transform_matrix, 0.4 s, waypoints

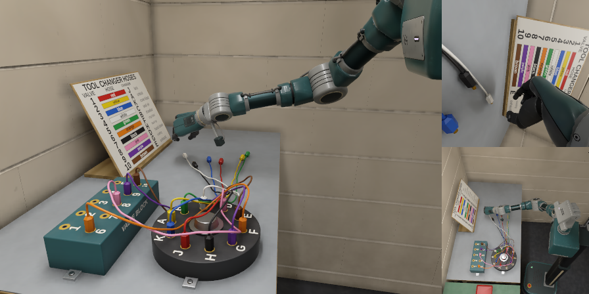R 687 -375 81, 41 -68 -60, 83 55 -6, 17, tips 15 25 124, 15 70 125, 7 43 74, -10 41 66, -22 39 60. Base. Camera 223 578 404, 31 -90 -32, -95 -32 1
matrix: -0.377 0.831 0.408 0.687 0.476 0.552 -0.685 -0.375 -0.795 -0.064 -0.603 0.081; gripper: 0.017; thumb: 0.015 0.025 0.124; index: 0.015 0.070 0.125; middle: 0.007 0.043 0.074; ring: -0.010 0.041 0.066; little: -0.022 0.039 0.060
base: 0.000 0.000 0.000

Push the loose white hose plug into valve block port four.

matrix: -0.362 0.832 0.419 0.687 0.453 0.550 -0.701 -0.380 -0.814 -0.064 -0.577 0.059; middle: 0.006 0.044 0.073; ring: -0.010 0.041 0.065; little: -0.021 0.039 0.059
